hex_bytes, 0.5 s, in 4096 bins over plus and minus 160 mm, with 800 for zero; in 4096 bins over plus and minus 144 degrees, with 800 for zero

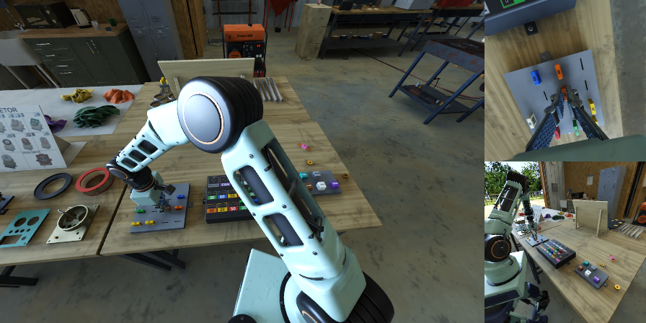R -306 612 269, 0 100 0, 9 0 -100, 8. Base. Camera 657, 0 77 64, 100 0 0

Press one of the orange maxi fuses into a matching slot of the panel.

80180178F800800800FFF800800800
